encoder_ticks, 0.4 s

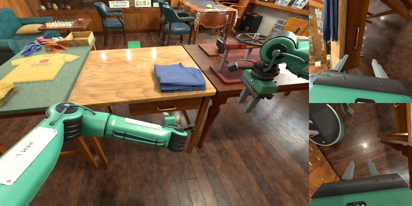R joints 109 75 -95 119 -80 99 -35, 464 -391 959, -1 0 -100, 98 -18 -1, 40. L joints 77 -2 -109 93 17 -89 19, 597 -135 751, 86 0 -52, -52 2 -86, 75. Torso joints 514. Base. Head -8 42. Camera 137 -15 1311, 73 -10 -67, -14 -99 0
3283,2900,961,3402,1141,3172,1647,40,2920,2026,808,3110,2242,1036,2262,75,514,0,0,2048,1956,2526

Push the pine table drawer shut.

3284,2900,962,3402,1141,3173,1647,40,2948,2083,849,3242,2327,979,2254,79,513,0,0,2048,1957,2526
